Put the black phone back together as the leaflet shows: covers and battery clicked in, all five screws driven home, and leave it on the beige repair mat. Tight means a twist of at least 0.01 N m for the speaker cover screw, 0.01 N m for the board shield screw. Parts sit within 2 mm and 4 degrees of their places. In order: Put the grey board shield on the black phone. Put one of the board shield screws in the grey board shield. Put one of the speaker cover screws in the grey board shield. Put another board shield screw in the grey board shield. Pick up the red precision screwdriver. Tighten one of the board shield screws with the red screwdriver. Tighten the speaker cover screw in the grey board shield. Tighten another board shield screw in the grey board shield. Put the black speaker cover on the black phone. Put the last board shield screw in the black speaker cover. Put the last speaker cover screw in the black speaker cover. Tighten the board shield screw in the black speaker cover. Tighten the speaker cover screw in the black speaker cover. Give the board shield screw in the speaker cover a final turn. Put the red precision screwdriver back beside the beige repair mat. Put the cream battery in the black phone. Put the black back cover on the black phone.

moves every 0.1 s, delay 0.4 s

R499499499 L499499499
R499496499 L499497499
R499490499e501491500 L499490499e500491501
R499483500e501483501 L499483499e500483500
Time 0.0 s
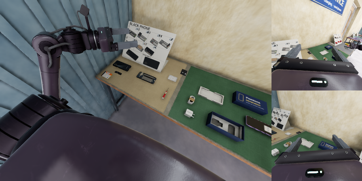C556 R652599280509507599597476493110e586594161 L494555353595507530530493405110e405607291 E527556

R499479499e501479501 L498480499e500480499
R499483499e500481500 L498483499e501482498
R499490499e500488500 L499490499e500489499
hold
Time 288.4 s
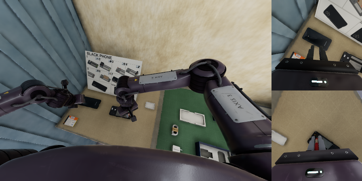C554 R487656312500600499418500443011e555559308 L411640330492589545598500518018e368556245 E505554

R501499498500447500500
R501499498500446500500
R500499497500446501500
R501499498500447501500
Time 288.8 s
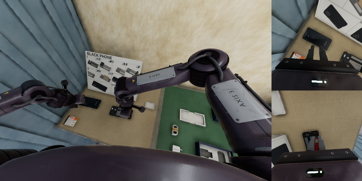C554 R486656312501600499474500403011e551552309 L411640330492589545598500518018e369556245 E505554

R502500498500447500500
R502500498500447500500
R501499498500447501500e494494498
R502499498500447501500e500501500
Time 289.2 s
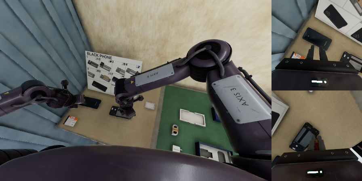C554 R486656312501600499554499416011e548545308 L411641330492589545598500518018e369556245 E505554

R502499499500446501500e500500500
R502499499500446501500e500500500
R502500499501447500500e499501500
R502500499501447500500e499500500
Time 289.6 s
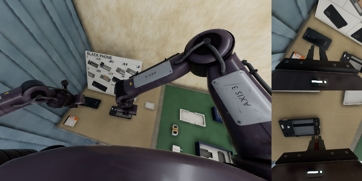C554 R486656312501600499600499492011e545540307 L411641330492589545598500518018e369556245 E505554

R502499499500446500500e499500500
R502499500500446500500e500501500
R502499500500447500500e497498499
R501499500500447500500e499499500
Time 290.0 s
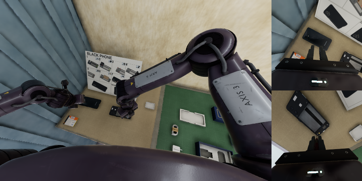C554 R487656311500600500573500568011e545540307 L411640330492589545598500518018e369556245 E505554

R501499500500447500500e501503501
R501500500499446500500e499501500
R501500500499446500500e499500500
R501499500500450501500
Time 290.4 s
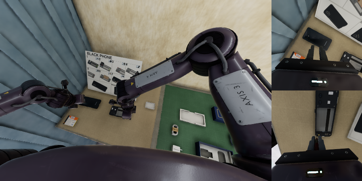C554 R487656312500600500499500600011e545539306 L411640330492589545598500518018e369556245 E505554

R501499499500469501500
R501500499
R500500499500499500500
R501500499
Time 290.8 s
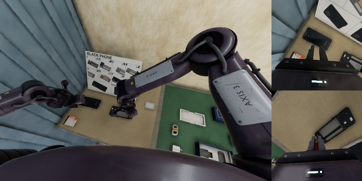C554 R487657312500600499426501567011e545539307 L411641330492589545598500518018e369556245 E505554

hold
hold
hold
hold
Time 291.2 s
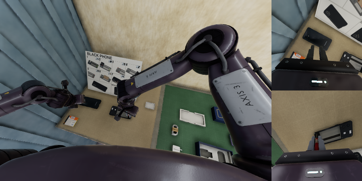C554 R487657312500600499410500544011e544537306 L411641330492589545598500518018e369556245 E505554

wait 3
R502500498
R502503498
R501505499500503500500
R501504499500522500500
R501504499501543500500
R501504498500553500500
R502504499500554500500
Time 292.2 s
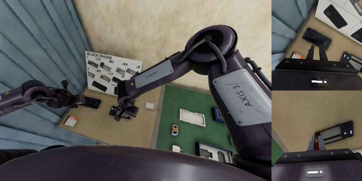C554 R488657312500600499411500545011e544538306 L411641330492589545598500518018e369556245 E505554

R502504498500554500500
R502504498500554500500
R502504498500555500500
R502504498500555500500
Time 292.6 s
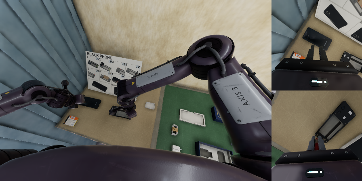C554 R487657312500600499456500590011e547543308 L411641330492589545598500518018e369556245 E505554

R502504498500554499500
R502504498500554499500
R502504498500554500500
R502504498499554500500e501516499
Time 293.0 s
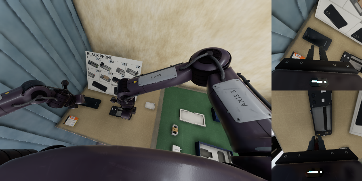C554 R487657312500600500526500597011e552552309 L411641330492589545598500518018e369556245 E505554

R502504498499555500500e499508499
R501504498499555499500e497505499
R501504498499554499500e495501500
R501504498500554500500e497503500
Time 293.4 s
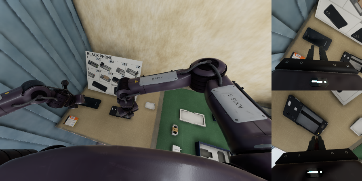C554 R487657312500600501593500537011e555560309 L411641330492589545598500518018e369556245 E505554

R501504498500554500500e497502500
R501504498499554500500e497500500
R501504498499554500500e498502500
R501504498499554500500e498503500
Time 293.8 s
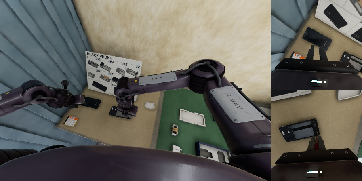C554 R487657312500600500590500457011e555561309 L411641330492589545598500518018e369556245 E505554

R501504498500554500500e501506499
R501504498500555500500e499503499
R501504498499554500500e500504499
R501504498499554501500e501502500
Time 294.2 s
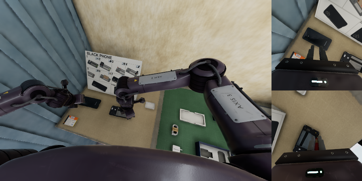C554 R487656313501600500529500404011e555560309 L411640330492589545598500518018e368556245 E505554

R501504498500554501500e501505500
R501504498500551500500e501510499
R501504498500532500500e502512498
Re502507499
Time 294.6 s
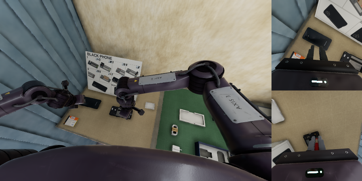C554 R487658313501600500459500409011e555562309 L411641330492589545598500518018e368556245 E505554

R501504499499502501500
hold
hold
R501500498
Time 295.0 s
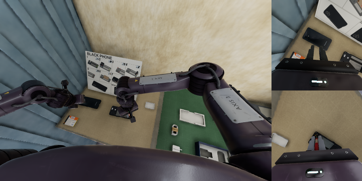C554 R487657313501600500411501455011e556564308 L411641330492589545598500518018e368556245 E505554

R501497498500496500500
R501496499500477500500
R500497499500457501500
R500499499500449501500e494484501
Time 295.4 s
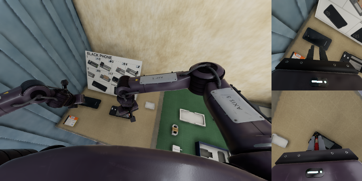C554 R487657313500600499410500457011e556563308 L411640330492589545598500518018e368556245 E505554

R500500499501447500500 Le500499502
R500499499501446500500e490483501
R500499498500446500500
R500499499500447500500e491481500
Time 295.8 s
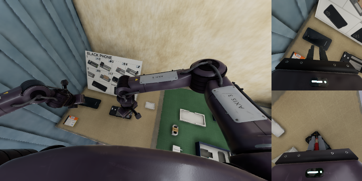C554 R487656312500600499438499422011e556561308 L411640330492589545598500518018e369556245 E505554

R501500498500447500500
R501499498500447501500
R501499498500446501500e488482497
R501499498500447500500
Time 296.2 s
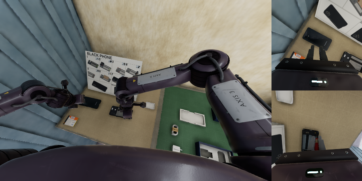C554 R487656312501600500515499401011e552553309 L411641330492589545598500518018e369556245 E505554

R501499498500447500500
R501499498500446501500e491488497
R502499498500446501500e497495499
R502500498500447500500e499500500
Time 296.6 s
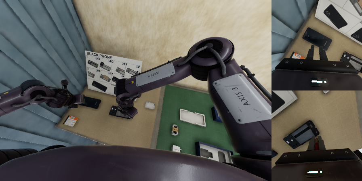C554 R487656312500600500577500436011e548545308 L411640330492589545598500518018e369556245 E505554

R502500499500447500500e499501500
R502499499500447500500e499500500
R501499499500447500500e499500500
R501500499500447501500e499500500
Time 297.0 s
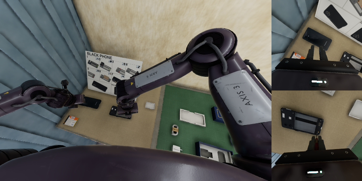C554 R487656312500600500599500514011e545539307 L411640330492589545598500518018e369556245 E505554

R502499499500446501500e500500500
R502499500500446500500e500500500
R502499500500447500500e499502500
R501499500500447500500e499500500
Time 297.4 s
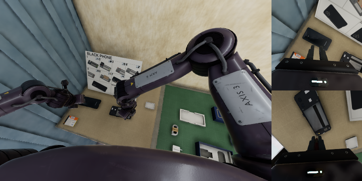C554 R487656311500600500549500587011e545539307 L411641330492589545598500518018e369556245 E505554

R501499500500446500500e499499500
R501500500500446500500e499501500
R501500500500450500500
R501500499500470500500
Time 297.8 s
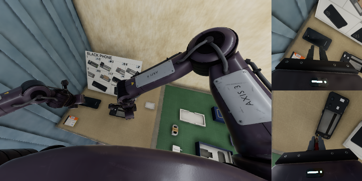C554 R488656312500600500469500595011e545539307 L411641330492589545598500518018e369556245 E505554

R501500499500490500500
hold
hold
hold
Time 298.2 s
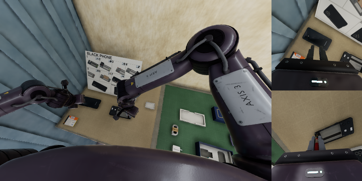C554 R488656312500600500415500552011e544538306 L411640330492589545598500518018e369556245 E505554

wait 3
R501500499
R501501499
R501503499
R501504499500503500500
R501504499500523500500
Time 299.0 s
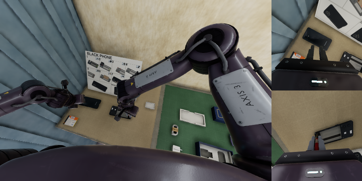C554 R488656312500600500410501545011e544537306 L411640330492589545598500518018e369556245 E505554

R501504498500544500500
R502504498500552501500
R502504498500554501500
R502504498500554500500
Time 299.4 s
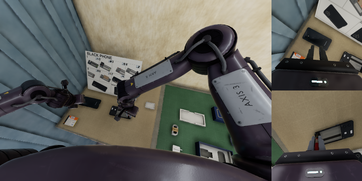C554 R488657313501600500411501546011e543538306 L411640330492589545598500518018e369556245 E505554

R502504498500554499500
R502504498500555499500
R502504498500555500500
R502504498500554500500
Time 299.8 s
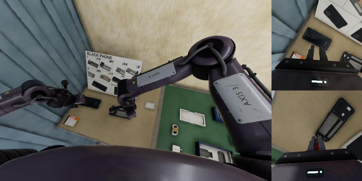C554 R488657312500600499465500594011e549545308 L411641330492589545598500518018e369556245 E505554

R502504498500554499500
R502504499500555499500
R502504499500555499500e501515499
R502504499500554500500e500507499
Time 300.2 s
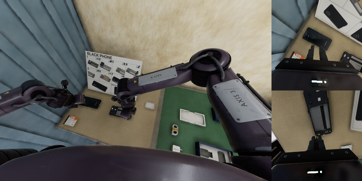C554 R488657312500600500545500589011e554554309 L411641330492589545598500518018e369556245 E505554

R502504498500554500500e499506499
R502504499500554499500e495502500
R502504499499554499500e496501500
R502504499499555499500e496502500
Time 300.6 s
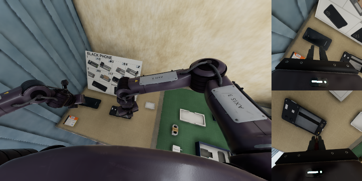C554 R487657312500600500593500537011e555561309 L411640330492589545598500518018e369556245 E505554

R502504498500555499500e496502500
R502504498500554500500e497503500
R502504498500554500500e497500500
R502504499499554500500e500506499
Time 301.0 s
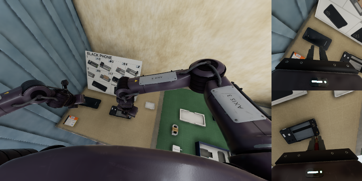C554 R487657312500600500585500448011e555561309 L411641330492589545598500518018e369556245 E505554

R502504499499554500500e500505499
R502504498499555500500e498503500
R502504498500554500500e498503500
R502504498500554500500e501507499
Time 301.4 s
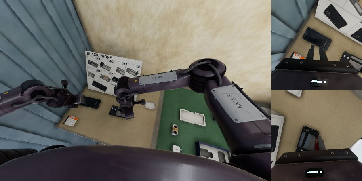C554 R487657312500600500519500402011e555560309 L411640330492589545598500518018e368556245 E505554

R502504498499551500500e501510499
R502504498499531500500e501509499
R501504498500511500500e501507499
hold
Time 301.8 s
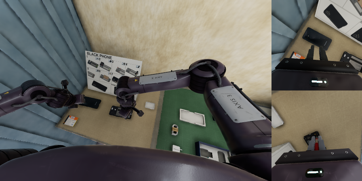C554 R487657313500600500441500419011e555561309 L411640330492589545598500518018e368556245 E505554

hold
R501500498499500501500
R501497499499496501500
R501496499500477500500
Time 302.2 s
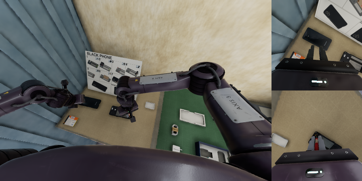C554 R487657313501600500410501456011e556564308 L411640330492589545598500518018e368556245 E505554

R500497499500457500500
R500499499500448500500e493484501
R500499498500447500500
R500499498500447501500e492481501
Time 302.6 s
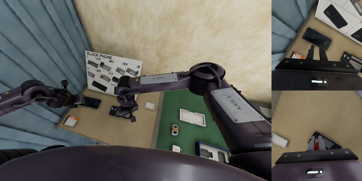C554 R487657312500600499410500456011e556563308 L411640330492589544598500518018e369556245 E505554

R501500498500447501500
R501499499500446500500
R500499498500447500500
R500499498500447501500e489481498
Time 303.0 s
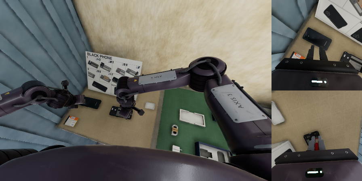C554 R487657313501600499455500411011e554558309 L411641330492589545598500518018e369556245 E505554

R501499498500446501500
R502499498501447500500
R502500498501447500500
R502500498500447500500
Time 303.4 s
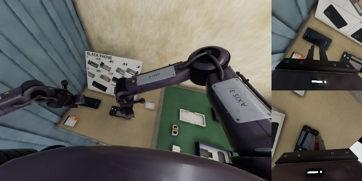C554 R487656312501600499544499410011e550550308 L411641330492589545598500518018e369556245 E505554

R502499498499447501500e495491498
R502499499500446501500e500499500
R502499499500446500500e501503501
R502499499500447500500e499501500
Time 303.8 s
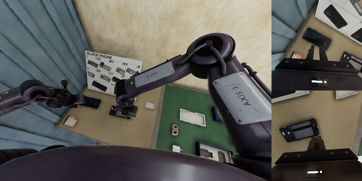C554 R487656312501600500593499462011e546541307 L411640330492589545598500518018e369556245 E505554

R501500499500447501500e500501500
R501500499500447500500e499501500
R502499499500446500500e497498499
R502499500500446500500e500499500
